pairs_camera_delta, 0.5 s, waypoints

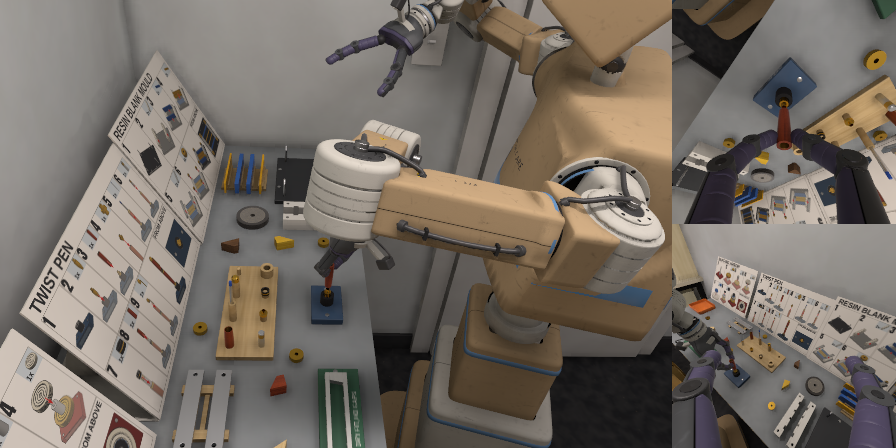R 40 -281 1005, -74 65 -18, -62 -55 56, 126, tips 0 -74 146, 0 74 147. L -9 79 985, -33 56 76, -66 43 -61, 11, tips 0 14 145, 0 -13 146. Base. Camera 784, 7 -78 -62

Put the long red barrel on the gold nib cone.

R: position x=+0 y=+0 z=+0 rotation rx=+0.0 ry=+0.0 rz=+0.0 | L: position x=+0 y=+7 z=+5 grip=-11 thumb thumb_x=+0 thumb_y=-4 thumb_z=-2 index index_x=+0 index_y=+6 index_z=-2 | base forward=+0 left=+0 turn_left=+0.0
